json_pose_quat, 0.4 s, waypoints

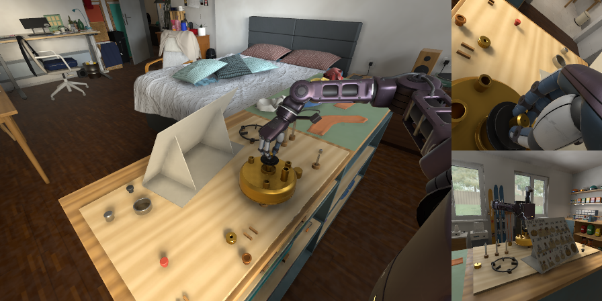R 471 -241 163, 0 -1 -100, 32 95 -1, 8, tips 13 29 104, 20 49 105, 5 49 105, -8 34 50, -18 34 45. Base. Camera 179 257 573, 57 -58 -58, -72 -70 -1
{"arm": {"position": [0.471, -0.241, 0.163], "rotation": [0.001, -0.160, -0.987, 0.007], "gripper": 0.008, "thumb": [0.013, 0.029, 0.104], "index": [0.020, 0.049, 0.105], "middle": [0.005, 0.049, 0.105], "ring": [-0.008, 0.034, 0.050], "little": [-0.018, 0.034, 0.045]}, "base": [0.000, 0.000, 0.000]}

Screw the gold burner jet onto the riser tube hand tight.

{"arm": {"position": [0.470, -0.241, 0.163], "rotation": [0.000, -0.516, -0.856, 0.000], "gripper": 0.000, "thumb": [0.014, 0.042, 0.100], "index": [0.019, 0.043, 0.103], "middle": [0.005, 0.043, 0.102], "ring": [-0.008, 0.035, 0.048], "little": [-0.018, 0.034, 0.043]}, "base": [0.000, 0.000, 0.001]}
